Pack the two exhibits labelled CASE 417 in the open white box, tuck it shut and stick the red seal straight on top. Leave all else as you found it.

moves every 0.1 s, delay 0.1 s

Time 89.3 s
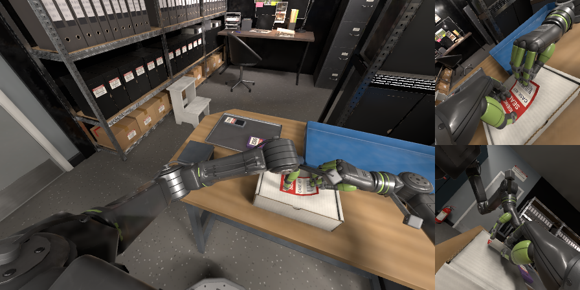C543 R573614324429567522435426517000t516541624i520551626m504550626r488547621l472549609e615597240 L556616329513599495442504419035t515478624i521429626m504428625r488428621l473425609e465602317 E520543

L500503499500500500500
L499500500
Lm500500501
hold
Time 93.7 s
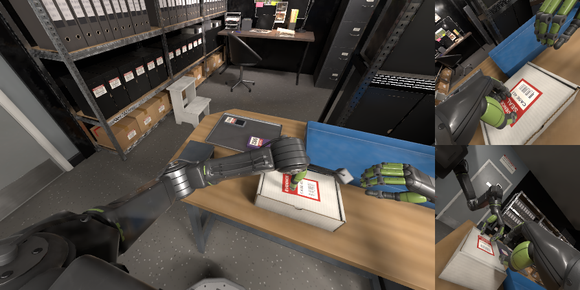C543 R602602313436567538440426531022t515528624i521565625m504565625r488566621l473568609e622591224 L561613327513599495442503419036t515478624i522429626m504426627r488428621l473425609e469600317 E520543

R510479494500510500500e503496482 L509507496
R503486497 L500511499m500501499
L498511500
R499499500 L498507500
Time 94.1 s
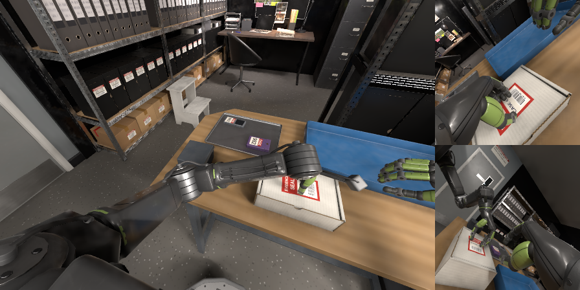C543 R606595312441567545444426538022t515528624i521565625m504565625r488566621l473568609e623589216 L565617325513599495442503419034t515478624i522429626m504428625r488428621l473425609e474599315 E520543

L499503499
Lm500499501
hold
L499500499m500498502
L499493499
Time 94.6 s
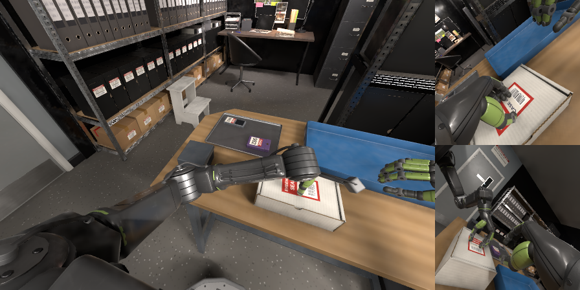C543 R607596312441567545444426538022t515528624i521565625m504565625r488566621l473568609e623589216 L565618326513599495442504418034t515478624i522429626m504429624r488428621l473425609e474600315 E520543

L502486498
L517485492m500499500e517479505
L531491487m500500499e525467507
L527500489e521472505
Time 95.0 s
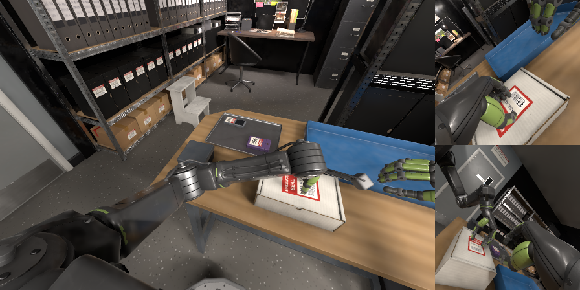C543 R607596312441567544444426538022t515528624i521565625m504565625r488566621l473568609e623589216 L569614324513599495442503419035t515478624i522429626m504427626r488428621l473425609e477596316 E520543

L515507494e509484503
L505510498e502493502
L500510499e499498501
L498507500e499500501
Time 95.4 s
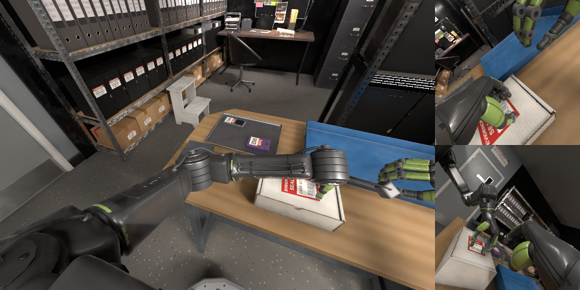C543 R606596312441567545444426538022t515528624i521565625m504565625r488566621l473568609e623589216 L577616321513599495442503419035t515478624i522429626m504428625r488428621l473425609e482588318 E520543

hold
Lm500500501
hold
Rt500494500i500506500m500506500r500507500l500506500 L498500499t500506500i499494500m500493501r500494500l500494500
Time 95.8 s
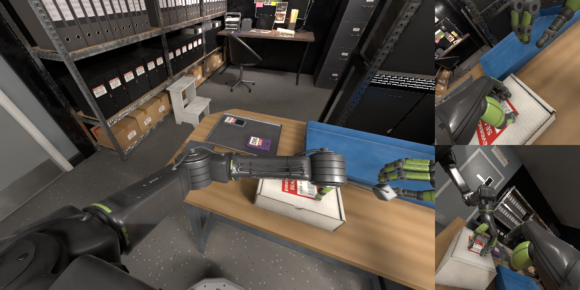C543 R607595312441567544444426538022t515528624i521565625m504565625r488566621l473568609e623589216 L577617321513599495442504419034t515478624i522429626m504428624r488428621l473425609e482587318 E520543

R498498497t500482500i500518500m500517500r500518500l500518500 L497493499t500518500i499482500m500483501r500482500l500483499e501491503
R497496495t500477500i500523500m500523500r500518501l500520500e498503495 L495484501500500500500m500480501r500485500e499479509
R496495494r500515500e497505495 L485472505m500486500r500490500e489469517
R496496494r500509500e498505495 L473467509m500496500e478472518
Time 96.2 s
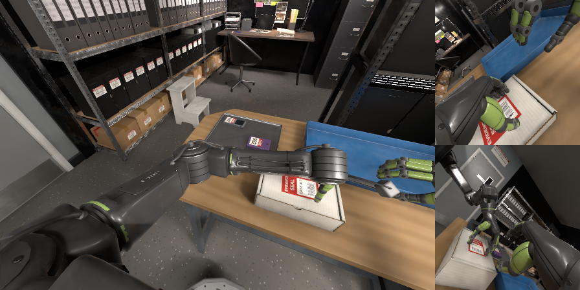C543 R606595310441567545444426538060t515510625i521585625m504585625r488583622l472588609e622590215 L576613322513599495442504419067t515494625i521412626m504411626r488412622l473409608e481583320 E520543

R496496494l500503499 L462468513502500499500m500501500e468482518
R496496494 L455475515504500498500e460491516
R497496494 L450482517507500497500e454502512
R497496494 L448488517509500497500e450507508
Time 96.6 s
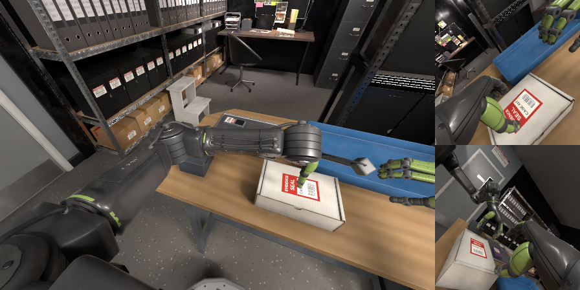C543 R605594308441567544444426538070t515504624i521589625m504589625r487590622l472592608e622590213 L559601328516599500442509419071t515496624i521411626m504410626r487410622l473408608e468575328 E520543

R497496494 L448491517510500497500e447505505
R497496494e498503495 L449491517510500497500e446501502
R497496494e497506496 L456493515509500497500e452500499
R497496494e497505496 L466494511507500498500
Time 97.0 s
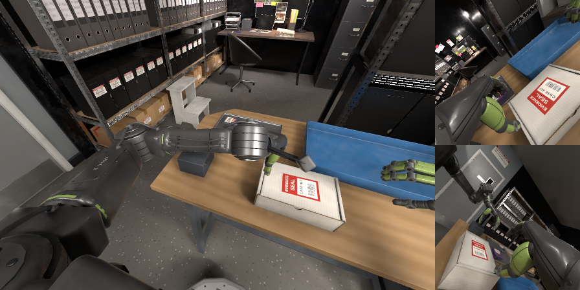C543 R605593306441567545444426538070t515504624i521589625m504589625r487590622l472592608e623590210 L538597336521597515443524421071t515496624i521411626m504410626r487410622l473408608e445577330 E520543

Re498503497 L482496506
L494498502
L499500500500500500500
hold
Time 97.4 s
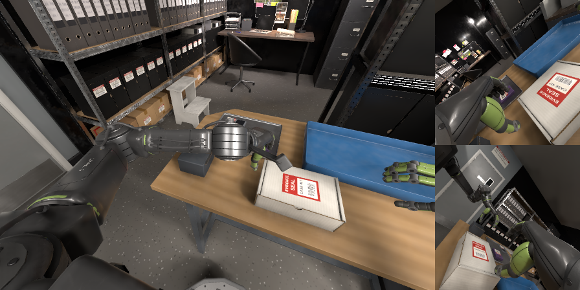C543 R604592305441567545444426538070t515504624i521589625m504589625r487590622l472592608e622591209 L531596338522596519444528422071t515496624i521411626m504410626r487410622l473408608e435576329 E520543

hold
hold
hold
hold
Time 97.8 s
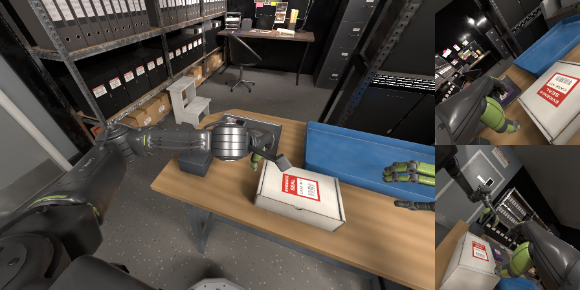C543 R604592305441567545444426538070t515504624i521589625m504589625r487590622l472592608e622591209 L531596338522596519444528422071t515496624i521411626m504410626r487410622l473408608e434577329 E520543

L499499499
hold
hold
hold
